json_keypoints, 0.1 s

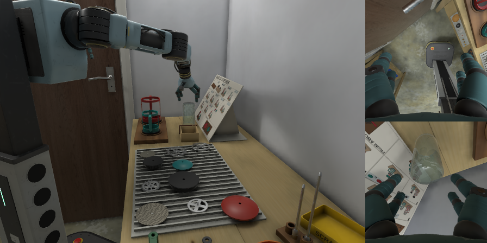R 680 -265 923, 41 4 -91, -9 100 0, 82, tips 19 -49 131, 19 49 131, -19 50 131, -19 -49 131. L 403 217 1149, 0 0 -100, 0 -100 0, 112, tips 19 66 131, 19 -66 131, -19 -66 131, -19 66 131. Base. Camera -480 -759 1201, 86 40 -32, 42 -91 -1
{"right": {"points": [630.4, -269.5, 1031.9, 684.2, -316.2, 922.6, 675.2, -214.1, 922.7], "thumb": [18.9, -49.4, 131.4], "index": [18.6, 49.2, 131.5], "middle": [-18.6, 49.6, 131.4], "ring": [-18.6, -48.9, 131.5]}, "left": {"points": [403.5, 217.3, 1268.8, 403.2, 151.4, 1148.8, 403.2, 283.1, 1148.8], "thumb": [18.6, 66.1, 131.0], "index": [18.6, -66.1, 131.0], "middle": [-18.6, -66.1, 131.0], "ring": [-18.6, 66.1, 131.0]}, "base": [0.0, 0.0, 0.000]}

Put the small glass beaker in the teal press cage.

{"right": {"points": [631.2, -269.3, 1014.4, 684.2, -317.4, 905.2, 675.9, -215.0, 904.4], "thumb": [18.9, -49.3, 131.4], "index": [18.6, 49.6, 131.4], "middle": [-18.6, 49.4, 131.3], "ring": [-18.6, -49.3, 131.4]}, "left": {"points": [403.5, 217.1, 1268.9, 403.2, 151.2, 1148.9, 403.1, 282.9, 1148.8]}, "base": [-0.1, 0.0, 0.000]}
